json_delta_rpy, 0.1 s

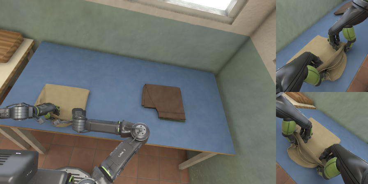R 418 -43 19, -1 18 -98, 97 23 3, 26, tips 16 30 123, 21 63 124, 4 80 125, -13 73 122, -27 73 110. L 420 74 18, -4 -17 -99, -91 40 -3, 11, tips 17 -39 120, 21 -60 123, 4 -70 124, -12 -68 122, -28 -68 109. Base. Camera 4 -277 983, 58 -11 -81, 6 -98 18

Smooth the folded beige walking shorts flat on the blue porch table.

{"right": {"position": {"x": -1.4, "y": -0.5, "z": 0.5}, "thumb": {"thumb_x": -0.3, "thumb_y": -1.3, "thumb_z": 0.5}, "index": {"index_x": 0.1, "index_y": 0.2, "index_z": 1.2}, "ring": {"ring_x": 0.0, "ring_y": -1.4, "ring_z": 0.1}}, "left": {"position": {"x": -1.2, "y": 0.8, "z": 0.1}, "grip": 0.18, "thumb": {"thumb_x": -0.1, "thumb_y": 1.7, "thumb_z": 0.1}}}
